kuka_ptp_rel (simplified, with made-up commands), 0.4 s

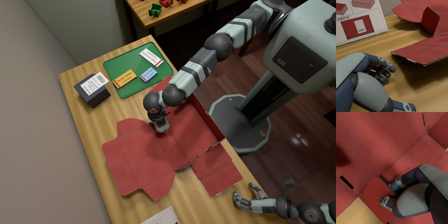R joints 101 -5 25 27 45 -66 -120, 630 -162 58, -1 -49 -87, 6 87 -49, 0, tips 13 33 103, 17 43 105, 3 41 104, -10 39 102. L joints 101 70 55 100 15 -14 -49, 520 250 31, -7 -63 -77, -99 13 -1, 60, tips 12 -3 104, 18 -75 105, 4 -76 106, -11 -76 102. Torso joints 679. Base. Camera 731 77 759, -20 -33 -92, -82 57 -3

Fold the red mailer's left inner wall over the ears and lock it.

R: PTP_REL {A1 0.07, A2 0.04, A3 0.14, A4 0.12, A5 0.16, A6 0.12, A7 -0.12}
R: SET_middle({middle_x -0.5, middle_y 0.9, middle_z 0.1})
R: SET_ring({ring_x -0.1, ring_y -1.6, ring_z -1.0})
L: PTP_REL {A1 0.32, A2 2.27, A3 -0.36, A4 5.50, A5 -0.04, A6 5.17, A7 1.04}
L: GRIP(60.2)
